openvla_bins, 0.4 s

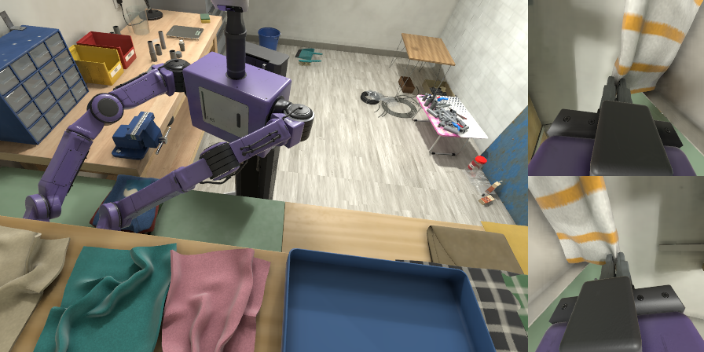R -652 282 706, -12 93 -33, 2 -33 -94, 8. L -460 305 703, -19 93 -33, -2 33 94, 8. Base. Camera 1686, 6 -65 -76

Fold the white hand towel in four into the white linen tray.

131 115 156 153 131 126 13 130 115 156 153 131 128 12 128 128 128
